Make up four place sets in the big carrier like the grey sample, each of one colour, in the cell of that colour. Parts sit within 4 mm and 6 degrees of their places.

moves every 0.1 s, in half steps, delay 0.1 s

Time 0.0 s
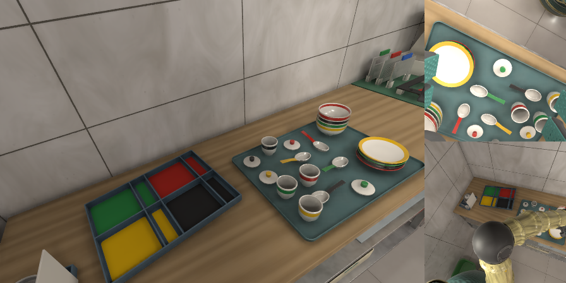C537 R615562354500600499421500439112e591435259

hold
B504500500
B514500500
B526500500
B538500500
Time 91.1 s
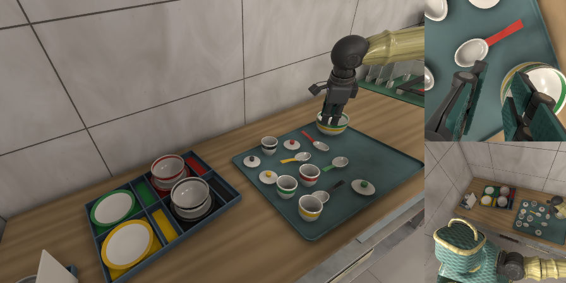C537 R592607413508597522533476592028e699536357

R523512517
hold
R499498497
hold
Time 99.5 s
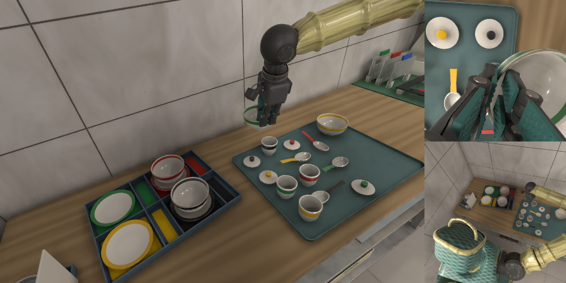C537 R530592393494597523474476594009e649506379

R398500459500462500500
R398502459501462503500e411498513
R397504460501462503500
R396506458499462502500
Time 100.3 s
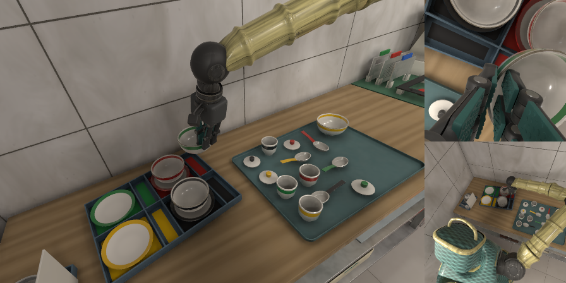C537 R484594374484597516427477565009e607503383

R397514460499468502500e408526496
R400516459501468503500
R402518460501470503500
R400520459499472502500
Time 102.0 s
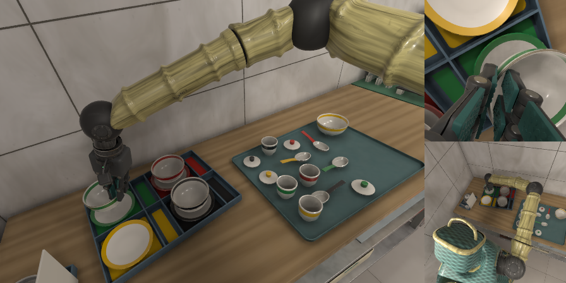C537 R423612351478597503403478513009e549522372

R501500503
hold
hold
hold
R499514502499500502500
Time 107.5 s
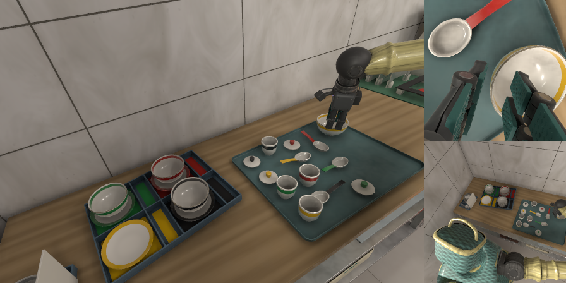C537 R598616417508597522538476590028e701539356

hold
hold
hold
R504512506
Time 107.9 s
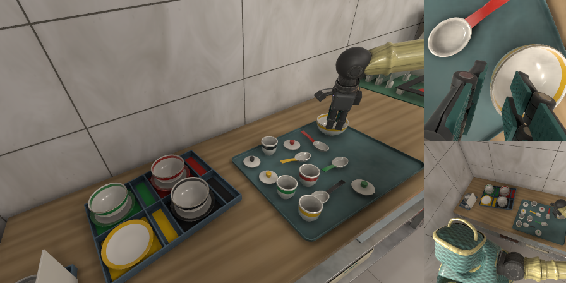C537 R598616417509597522538476589028e701539356

R507526510499500497500
R505530509
R503524508
R503516503
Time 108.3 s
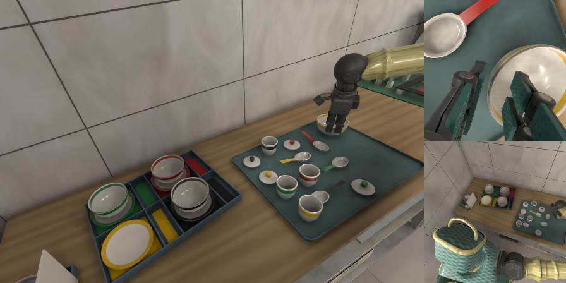C537 R599621419510597522538476590028e700539357

R500510500
hold
R498500499
R500500500502500501472
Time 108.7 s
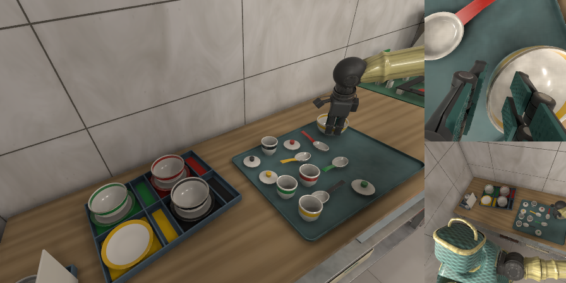C537 R599623420510597522537476590028e699539357

hold
R499498497
hold
R498494499
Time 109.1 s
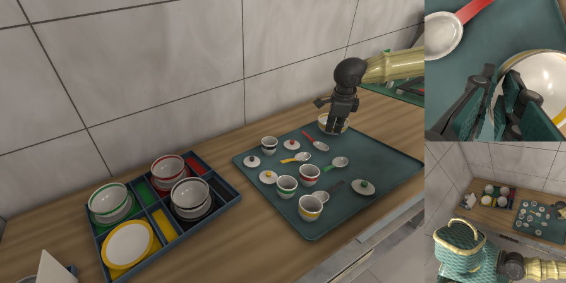C537 R600623420509597522538476589010e700539357

R498482499
R499468497
R499460497
R500458500
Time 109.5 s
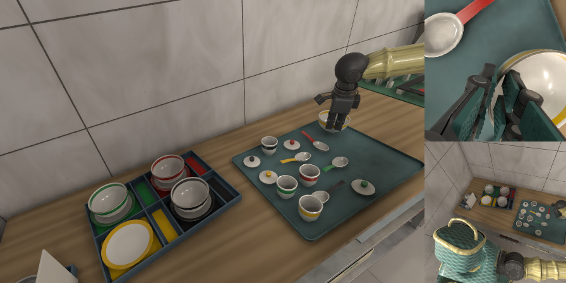C537 R600619420509597522538476589010e700539356

R500472500
hold
hold
hold
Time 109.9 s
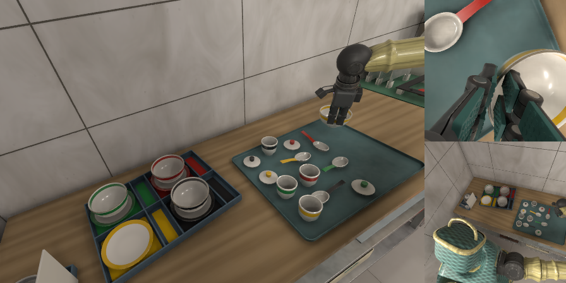C537 R600614420509597522538476589010e701539355

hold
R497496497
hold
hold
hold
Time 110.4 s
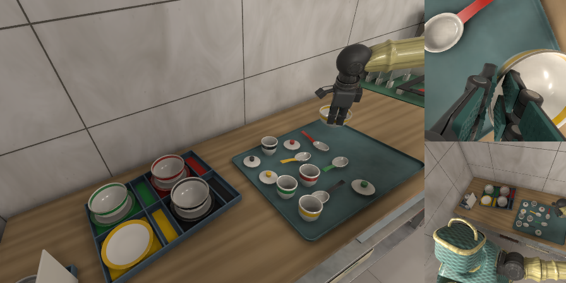C537 R600614420509597522538476589010e701539355

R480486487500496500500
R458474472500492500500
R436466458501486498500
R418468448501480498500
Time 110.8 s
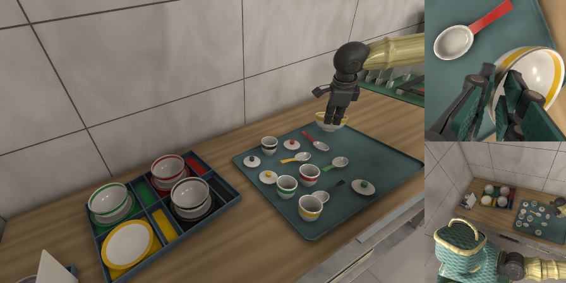C537 R594611416508597523534476591014e699537357

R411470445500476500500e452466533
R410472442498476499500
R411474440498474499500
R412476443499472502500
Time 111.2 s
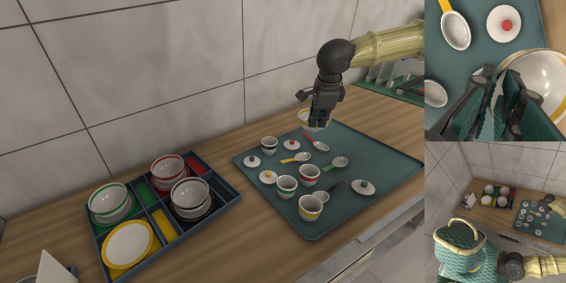C537 R574605404505597524516476596010e688528365

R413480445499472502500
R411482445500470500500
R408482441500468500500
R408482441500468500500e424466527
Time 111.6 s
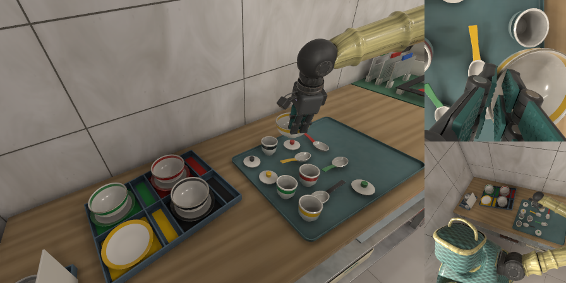C537 R555601392500597524494476597010e673518372

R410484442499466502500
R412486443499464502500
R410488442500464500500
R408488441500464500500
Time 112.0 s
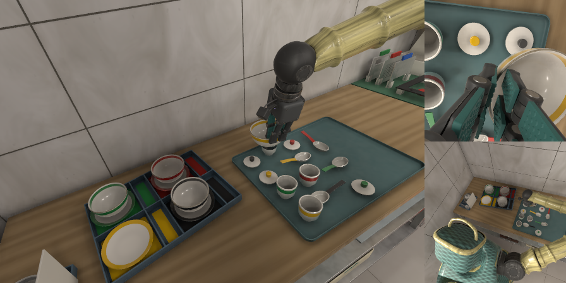C537 R535598379494597523469477592010e656510378

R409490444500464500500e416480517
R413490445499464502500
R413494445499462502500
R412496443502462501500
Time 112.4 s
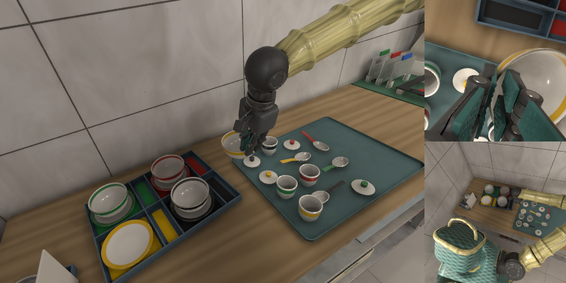C537 R515596367488597520445477580010e635504382

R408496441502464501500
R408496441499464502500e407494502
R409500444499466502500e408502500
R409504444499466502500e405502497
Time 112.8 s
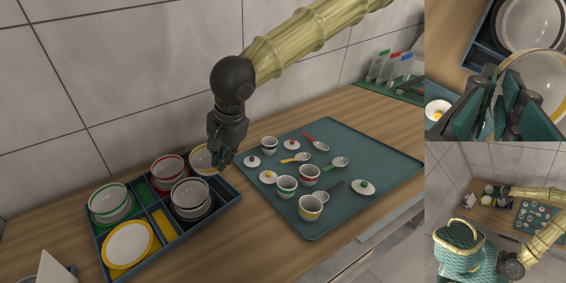C537 R495596354484597516425477562010e614500383

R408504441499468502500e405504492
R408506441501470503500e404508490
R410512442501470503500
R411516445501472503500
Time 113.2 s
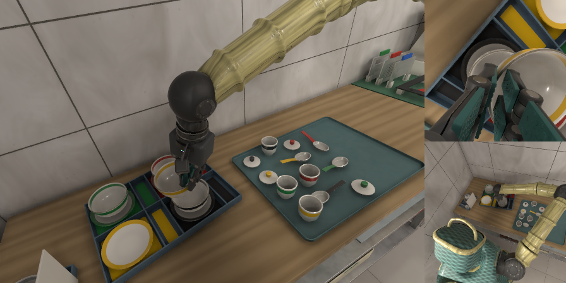C537 R475598341481597512412477542010e592501381

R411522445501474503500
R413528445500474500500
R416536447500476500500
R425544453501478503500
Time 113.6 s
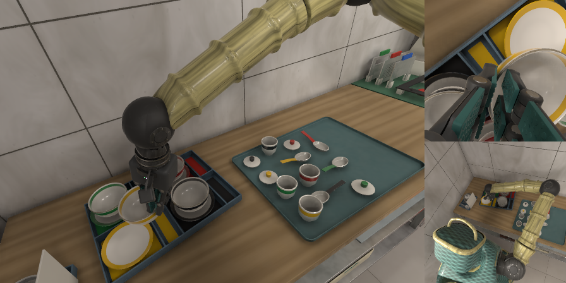C537 R456604329480598507405478524010e570505377

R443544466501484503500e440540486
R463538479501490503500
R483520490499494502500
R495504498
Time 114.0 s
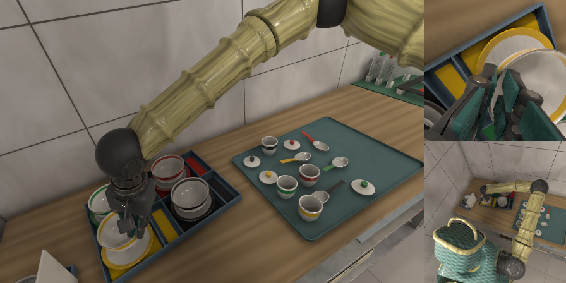C537 R445613322478597505403478513010e556512373

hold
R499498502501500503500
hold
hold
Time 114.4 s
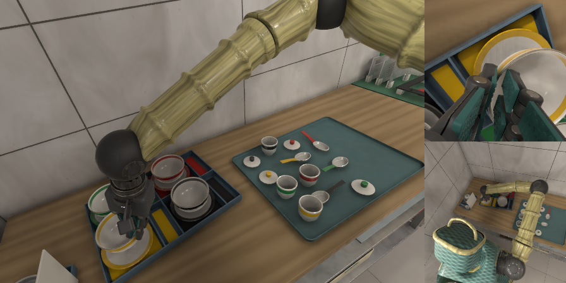C537 R444613322477597505403477512010e555513373

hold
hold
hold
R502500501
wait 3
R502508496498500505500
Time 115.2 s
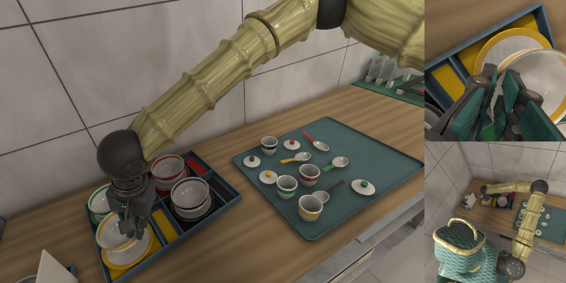C537 R445613322477597505404477512010e556513373

R505518494496500509500
R504524495497500507500
R503522499498500504500
R500516500
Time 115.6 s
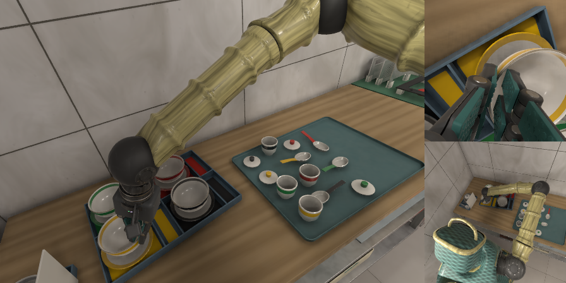C537 R445617322473596503405473513010e557516375

R500510500
R501506498
R501504498500500500512
hold
